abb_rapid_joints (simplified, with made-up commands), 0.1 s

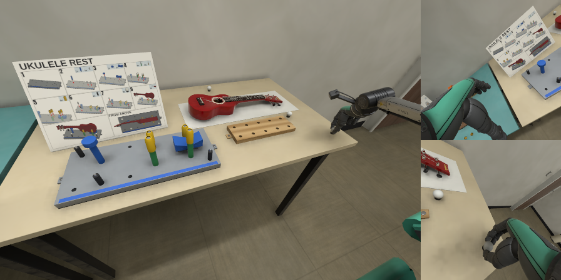R joints 85 81 -93 58 -105 44 -143, 477 -731 44, 0 0 -100, 65 -76 -1, 16, tips 15 30 124, 24 61 126, 6 62 125, -10 41 59, -21 40 54. L joints 4 90 35 109 89 -85 19, 448 418 325, 0 -1 -100, -100 0 0, 96, tips 15 12 123, 21 -106 124, 4 -106 125, -13 -107 122, -28 -104 102. Torso joints 239. Base. Head -20 36. Camera 139 -30 473, 68 -28 -68, -34 -94 4
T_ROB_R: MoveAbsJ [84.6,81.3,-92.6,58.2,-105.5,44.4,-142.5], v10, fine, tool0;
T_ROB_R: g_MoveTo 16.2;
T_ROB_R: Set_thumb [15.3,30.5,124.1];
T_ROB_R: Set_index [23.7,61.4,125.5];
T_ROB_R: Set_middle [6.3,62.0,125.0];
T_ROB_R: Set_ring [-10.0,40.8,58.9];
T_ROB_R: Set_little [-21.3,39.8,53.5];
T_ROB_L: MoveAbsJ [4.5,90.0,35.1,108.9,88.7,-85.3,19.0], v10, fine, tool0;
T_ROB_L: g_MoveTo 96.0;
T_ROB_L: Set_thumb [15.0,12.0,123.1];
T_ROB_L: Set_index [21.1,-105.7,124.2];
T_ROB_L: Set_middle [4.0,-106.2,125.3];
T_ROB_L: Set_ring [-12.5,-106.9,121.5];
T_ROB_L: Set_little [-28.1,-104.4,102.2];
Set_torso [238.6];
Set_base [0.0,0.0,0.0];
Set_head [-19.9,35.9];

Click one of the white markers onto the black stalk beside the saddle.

T_ROB_R: MoveAbsJ [86.1,85.9,-91.3,72.2,-113.0,49.5,-133.7], v600, fine, tool0;
T_ROB_R: g_MoveTo 1.3;
T_ROB_R: Set_thumb [17.0,48.6,118.2];
T_ROB_R: Set_index [22.3,52.4,122.5];
T_ROB_R: Set_middle [6.0,53.3,121.2];
T_ROB_R: Set_ring [-10.1,41.2,57.7];
T_ROB_R: Set_little [-21.1,40.2,52.8];
Set_base [-0.2,-0.1,0.0];
